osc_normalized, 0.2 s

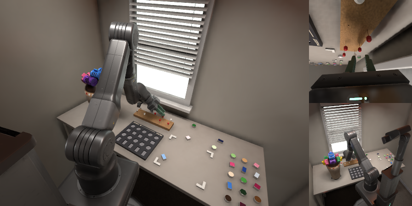R 570 -146 78, 13 -72 -68, 98 18 0, 28. Base. Camera -204 -259 672, 81 18 -56, 26 -96 6

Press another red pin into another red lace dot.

[0.004, -0.005, -0.045, 0.000, 0.000, 0.000, 0.49, 0.000, 0.000, 0.000]
